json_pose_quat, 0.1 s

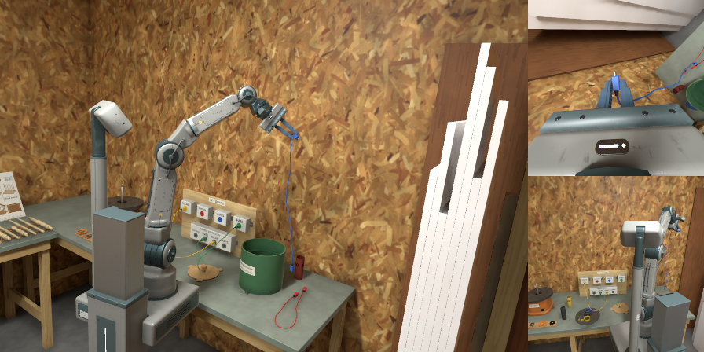R 316 -411 748, 30 -77 -56, -26 50 -83, 14. Base. Camera -1053 -821 892, 91 34 -22, 37 -93 8
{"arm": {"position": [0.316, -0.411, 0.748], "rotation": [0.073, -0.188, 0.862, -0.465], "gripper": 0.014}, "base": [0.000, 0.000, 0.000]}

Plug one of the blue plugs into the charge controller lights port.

{"arm": {"gripper": 0.000}}
